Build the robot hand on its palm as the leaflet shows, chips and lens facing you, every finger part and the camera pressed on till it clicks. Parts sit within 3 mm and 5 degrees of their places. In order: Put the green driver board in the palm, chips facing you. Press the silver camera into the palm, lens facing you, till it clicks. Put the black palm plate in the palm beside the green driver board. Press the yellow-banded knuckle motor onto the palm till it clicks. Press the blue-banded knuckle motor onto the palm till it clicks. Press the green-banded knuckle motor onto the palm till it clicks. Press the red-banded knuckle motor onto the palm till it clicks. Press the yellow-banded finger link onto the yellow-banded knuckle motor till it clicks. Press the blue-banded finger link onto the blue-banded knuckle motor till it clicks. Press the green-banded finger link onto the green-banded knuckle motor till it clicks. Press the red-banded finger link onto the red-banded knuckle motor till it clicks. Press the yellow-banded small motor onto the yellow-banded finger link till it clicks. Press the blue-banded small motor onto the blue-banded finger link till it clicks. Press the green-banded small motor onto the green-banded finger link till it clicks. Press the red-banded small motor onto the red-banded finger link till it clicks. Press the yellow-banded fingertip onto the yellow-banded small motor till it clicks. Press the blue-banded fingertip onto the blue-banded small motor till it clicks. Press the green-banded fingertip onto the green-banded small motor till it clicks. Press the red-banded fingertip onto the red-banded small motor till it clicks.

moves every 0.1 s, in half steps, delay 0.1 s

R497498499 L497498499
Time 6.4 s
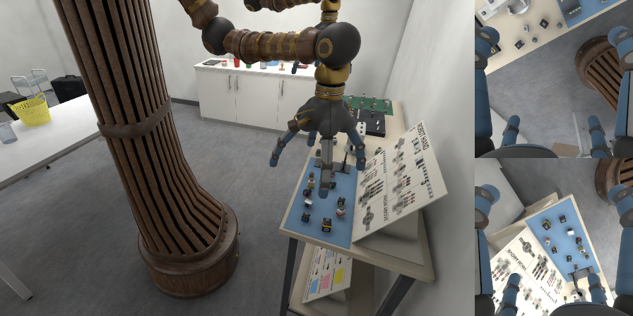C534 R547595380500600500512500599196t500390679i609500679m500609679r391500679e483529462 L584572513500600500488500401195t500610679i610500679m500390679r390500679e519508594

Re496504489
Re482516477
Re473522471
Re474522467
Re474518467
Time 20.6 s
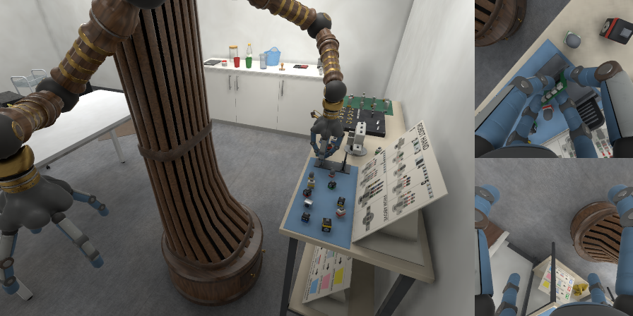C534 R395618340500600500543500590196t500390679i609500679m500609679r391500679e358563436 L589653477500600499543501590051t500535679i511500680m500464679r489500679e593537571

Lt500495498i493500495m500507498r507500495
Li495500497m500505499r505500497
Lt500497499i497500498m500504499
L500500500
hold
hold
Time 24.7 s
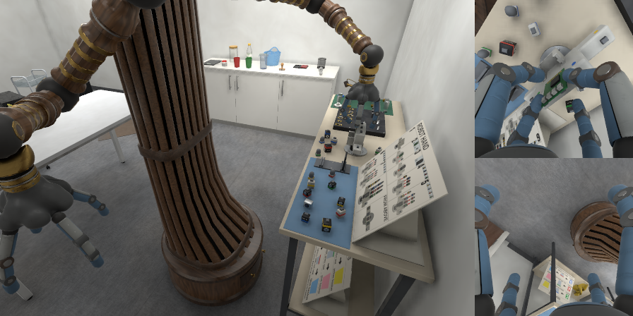C534 R395617340500600500543500590196t500390679i609500679m500609679r391500679e358562436 L632629506503600499542500591045t500532678i533500678m499467678r436500691e591513592

L488516501500502497500
L488514501
L494508499
L498508501
L500510500
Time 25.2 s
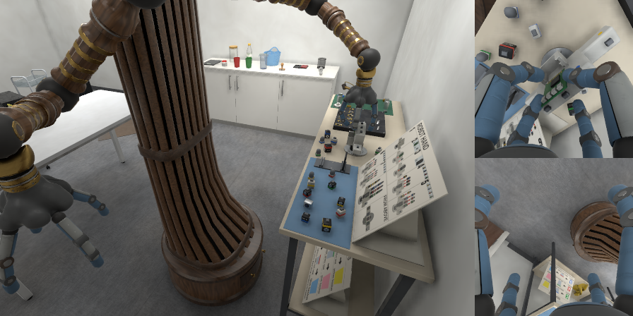C534 R395617340500600500543500590196t500390679i609500679m500609679r391500679e358562436 L631632506504600499543499590045t500532678i533500678m499467678r435500691e591515592

L500510500
L498508501
L498508501
L497508500
hold
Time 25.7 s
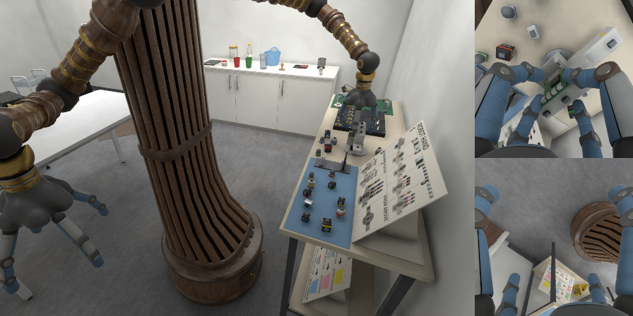C534 R395617340500600500543500590196t500390679i609500679m500609679r391500679e358562436 L631635506504600499543499590045t500532678i533500678m499467678r435500691e591517591

hold
L500498500
hold
Lr496500499
L498506501t500488494m500518492
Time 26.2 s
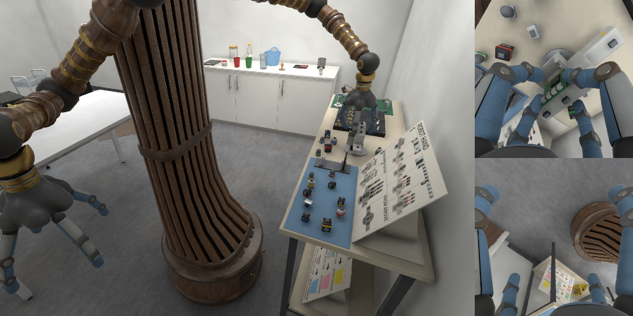C534 R395617340500600500543500590196t500390679i609500679m500609679r391500679e358562436 L631636506504600499543499590045t500532678i533500678m500467678r435500691e591517591

L500514500r495500499e504504492
L500518500501500502500r493500499
L500518500r493500499
L500518500r492500499
L500516500
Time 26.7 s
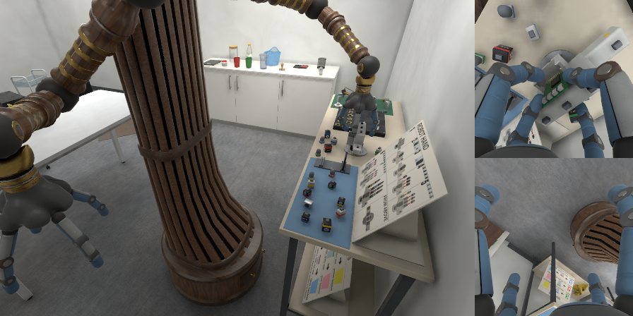C534 R395617340500600500543500590196t500390679i609500679m500609679r391500679e358563436 L631639506503600499543499590046t500532678i533500678m500467678r427500689e591518589

L500510500
L503504498498500501500t500492496m497507497r493500499
L501502494m496499501r493500499
L501500494t500496498m496497501r493500499
Lt500497499m496496502r494500499
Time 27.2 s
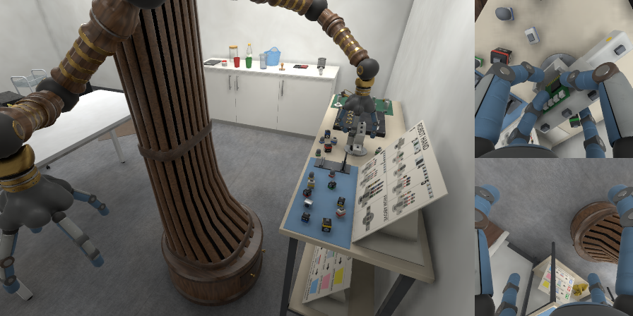C534 R395617340500600500543500590196t500390679i609500679m500609679r391500679e358563436 L631641507503600500542499591027t500526675i533500678m503479673r417500688e591520589

R499500498 Lt500498499m496496502r495500499
Lt500504499m500497500r495500499
Lr495500499
Lt500504499m499497500r495500499
Lt500504500m497497500r496500499
